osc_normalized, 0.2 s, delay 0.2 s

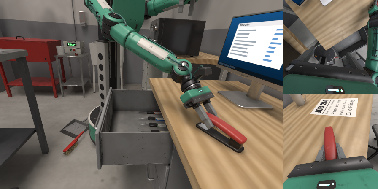R 915 -390 282, 76 -21 -62, -27 -96 0, 35. L 603 -60 649, 0 0 -100, 0 -100 0, 110. Camera 976 -849 532, -57 72 -39, 76 64 6

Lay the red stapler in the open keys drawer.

[-0.041, 0.004, 0.134, 0.000, 0.000, 0.000, 1.00, 0.000, 0.000, 0.000, 0.000, 0.000, 0.000, -1.00]
